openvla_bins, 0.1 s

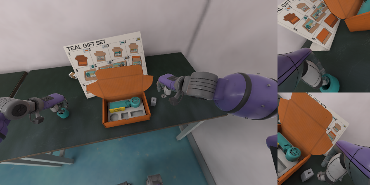R 108 0 515, -6 49 87, -44 -80 42, 8, tips 15 30 124, 15 63 126, 7 44 74, -10 40 66. L -399 89 576, -11 56 82, -34 75 -56, 0, tips 15 -37 124, 16 -55 125, 6 -44 70, -10 -41 62. Base. Head -11 53. Camera 557, 0 -60 -80

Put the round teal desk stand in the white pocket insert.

128 128 128 128 128 128 20 128 128 128 128 128 128 128 128 128 128 128 128 139 130 118 128 134 136 1 128 128 128 128 128 128 128 128 127 128 128 128 128 128 128 128 128
